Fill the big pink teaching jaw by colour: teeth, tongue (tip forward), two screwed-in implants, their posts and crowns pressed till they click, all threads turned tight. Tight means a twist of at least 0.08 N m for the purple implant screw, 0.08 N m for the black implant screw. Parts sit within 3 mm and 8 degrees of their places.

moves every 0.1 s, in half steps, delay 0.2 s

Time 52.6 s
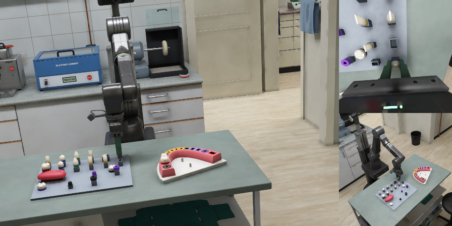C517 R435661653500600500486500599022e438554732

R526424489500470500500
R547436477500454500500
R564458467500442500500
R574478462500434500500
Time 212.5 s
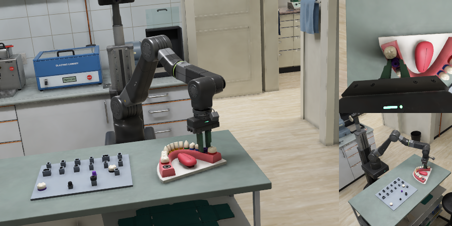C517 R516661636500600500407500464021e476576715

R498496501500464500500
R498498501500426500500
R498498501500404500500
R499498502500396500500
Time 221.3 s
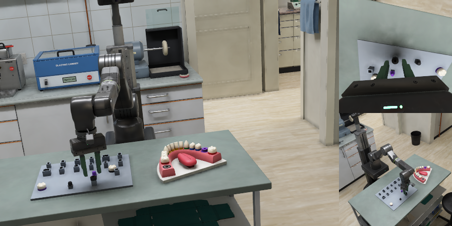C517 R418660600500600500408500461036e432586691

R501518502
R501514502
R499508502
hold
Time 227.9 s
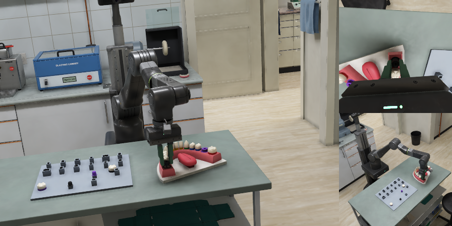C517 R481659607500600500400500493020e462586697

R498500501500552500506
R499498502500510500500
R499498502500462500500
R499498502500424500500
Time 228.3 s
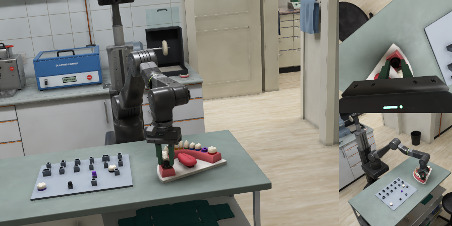C517 R481659607500600500405499532026e462586697

R499498502500404500500
R499496502500396500500
R499498502500400500500
R499498504500412500491
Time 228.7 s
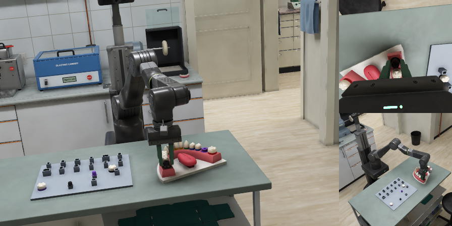C517 R481659607499600500406499466026e463586697

R499498504500448500500
R498498501500490500500
R498498501500538500500
R498498501500576500500
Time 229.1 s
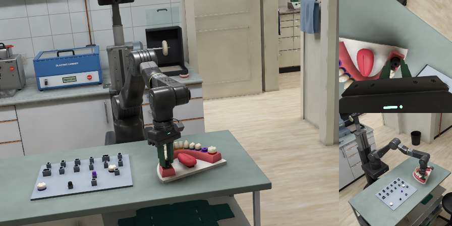C517 R481659607499600500427499432023e463586697

R498498501498596499500
R498498501498604499500
R498498501500600500500
R498498501500588500506
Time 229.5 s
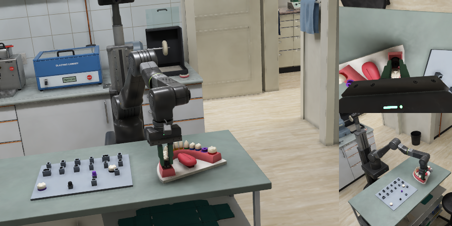C517 R481659607500600500400500493020e462586697

R498498501500552500500
R498498501500510500500
R499498502500462500500
R499498502500424500500
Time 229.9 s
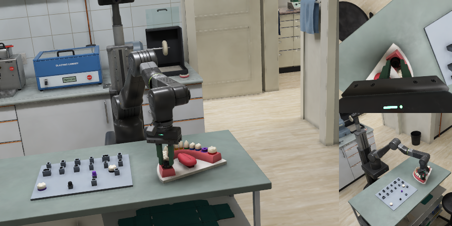C517 R481659607500600500405499532026e462586697

R499498502500404500500
R499498502498396499500
R499498502500400500500
R499498502500412500491
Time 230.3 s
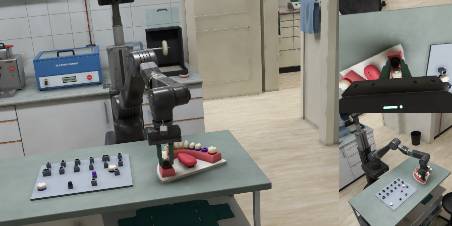C517 R481659607500600500406499466026e462586697

R499500502500448500500
R498498501500490500500
R498498501500538500500
R498498501500576500500
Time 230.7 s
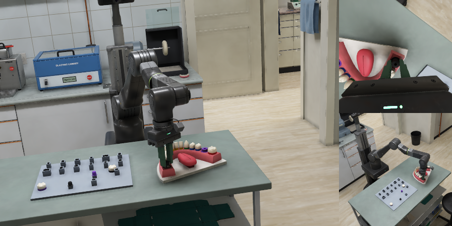C517 R481659607499600500427499432021e463586697

R498498501500598500500
R498498501500604500500
R498498501500600500500
R498498501498588499510
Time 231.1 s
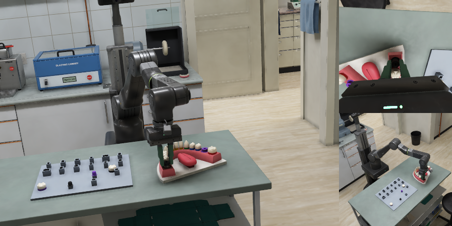C517 R481659607499600500400500493021e463586697

R498498501498552499505
R498498501500510500500
R498498501500462500500
R499498502500424500500
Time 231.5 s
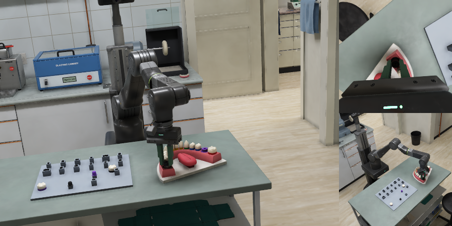C517 R481659607500600500405500532026e462586697

R499498502500404500500
R499498502500396500500
R499498502500400500500
R499498502500412500500
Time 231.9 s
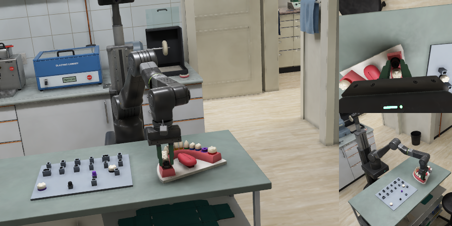C517 R481659607500600500406500466026e462586697

R499498502500446500500
hold
hold
hold
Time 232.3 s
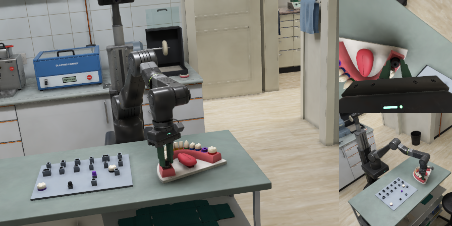C517 R481659607500600500428500430026e463586697

R499498504500502500491
R499498504500508500500
R498498501500540500500
R498498501500576500500
R498500501498596499500
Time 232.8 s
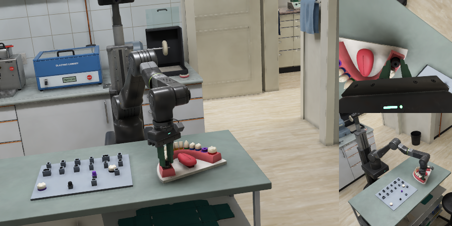C517 R481659607499600500424500435026e463586697

R498498501498604499500
R498498501500600500500
R498498501500586500505
R498498501500552500500
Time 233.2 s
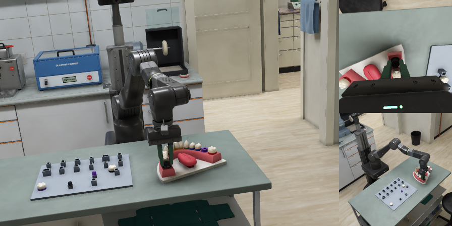C517 R481659607500600500400500502021e462586697

R498498501500510500500
R498498501500462500500
R499498502500426500500
R499498502500404500500
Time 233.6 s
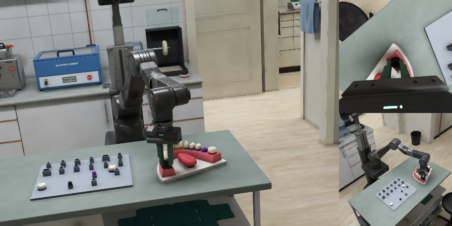C517 R481659607500600500404500528026e462586697

R499498502500396500500
R499498502500400500500
R499498502500412500491
R499498502500448500500
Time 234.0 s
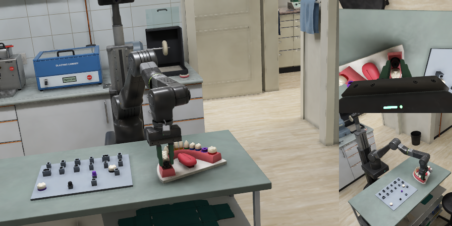C517 R481659607499600500409500457026e463586697

R499498502500490500500
R499498502500538500500
R498498501498576499500
R498498501498596499500
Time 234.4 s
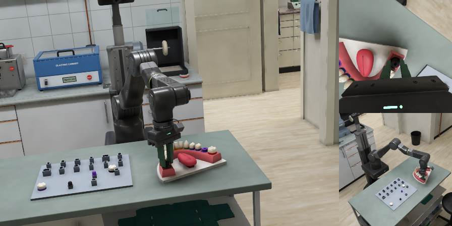C517 R481659607499600500424500435020e463586697

R498498501500604500500
R498498501500600500500
R498498501500588500506
R498498501500552500500
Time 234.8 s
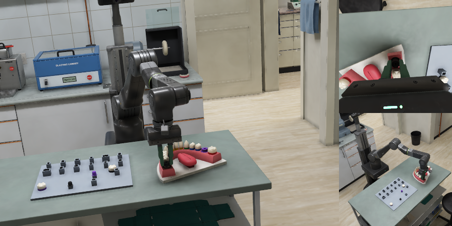C517 R481659607499600500400499502020e463586697

R498498501500510500500
R498498501500462500500
R499498502500424500500
R499498502500404500500
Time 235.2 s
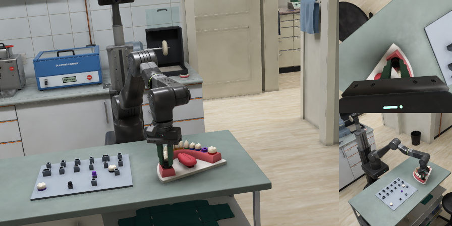C517 R481659607500600500404499528026e462587697

R499498504500396500500
R499498504500400500500
R499498502500412500491
R499498502500448500500
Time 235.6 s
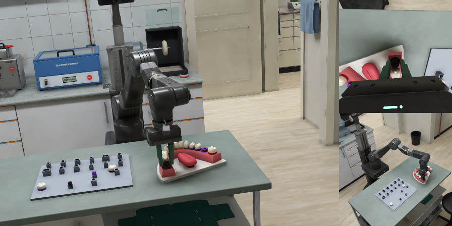C517 R481659607499600500410499457026e462586697

R499500502500490500500
R499498502498538499500
R498498501498576499500
R498498501500596500500
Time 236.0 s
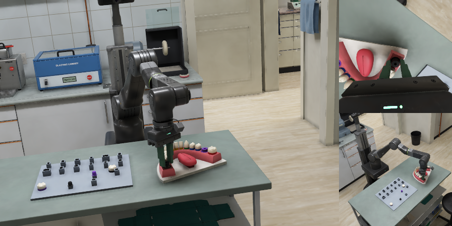C517 R481659607499600500424499435021e463586697

R498498501500604500500
R498498501500600500500
R498498501500588500510
R498498501498552499505
